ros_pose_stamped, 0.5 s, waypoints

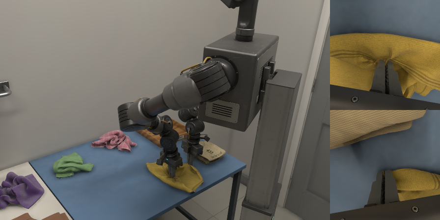R 282 -162 816, 3 6 -100, -93 37 0, 3. L 310 -18 825, -5 -13 -99, 93 -36 0, 3. Base. Camera -244 1152 1755, 42 -81 -41, -88 -48 4
right_pose: {position: {x: 0.2815, y: -0.1621, z: 0.8165}, orientation: {x: -0.562, y: 0.827, z: 0.019, w: 0.030}}
right_gripper: {position: 0.0030}
left_pose: {position: {x: 0.3097, y: -0.0182, z: 0.8251}, orientation: {x: 0.824, y: 0.563, z: -0.059, w: 0.040}}
left_gripper: {position: 0.0029}
base: {forward: 0.0000, left: 0.0000, turn_left: 0.000}

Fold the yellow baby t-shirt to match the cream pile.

right_pose: {position: {x: 0.2803, y: -0.1630, z: 0.8256}, orientation: {x: -0.560, y: 0.828, z: 0.018, w: 0.030}}
right_gripper: {position: 0.0004}
left_pose: {position: {x: 0.3116, y: -0.0115, z: 0.8373}, orientation: {x: 0.819, y: 0.569, z: -0.059, w: 0.038}}
left_gripper: {position: 0.0005}
